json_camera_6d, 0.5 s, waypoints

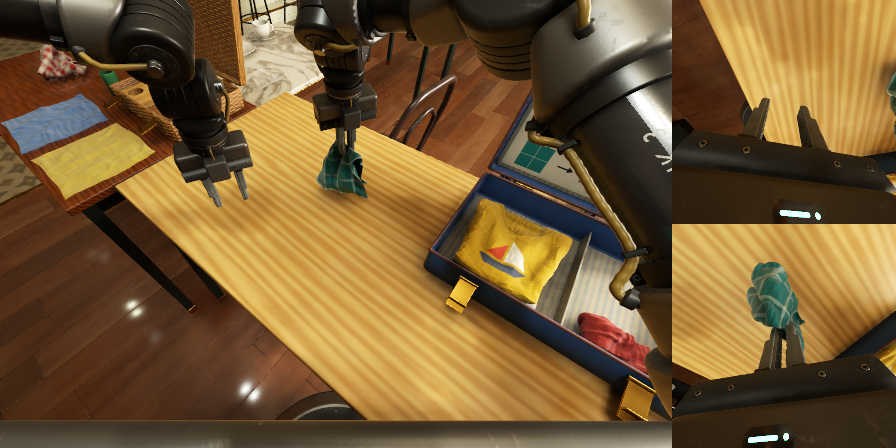R 22 -166 615, 6 54 84, 96 -27 11, 8. L -202 -54 552, -1 62 79, 92 -30 24, 40. Base. Head 0 52. Camera 556, 0 -61 -79
{"right": {"position": [0.022, -0.166, 0.615], "rotation": [-0.286, -0.794, 0.536, 0.957, -0.270, 0.110], "gripper": 0.008}, "left": {"position": [-0.202, -0.054, 0.552], "rotation": [-0.388, -0.728, 0.565, 0.922, -0.303, 0.243], "gripper": 0.040}, "base": [0.000, 0.000, 0.000], "head": [0.001, 0.909]}

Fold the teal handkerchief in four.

{"right": {"position": [0.028, -0.185, 0.614], "rotation": [-0.574, -0.708, 0.413, 0.816, -0.539, 0.211], "gripper": 0.004}, "left": {"position": [-0.202, -0.054, 0.552], "rotation": [-0.388, -0.728, 0.565, 0.922, -0.303, 0.243], "gripper": 0.040}, "base": [0.000, 0.000, 0.000], "head": [0.002, 0.909]}
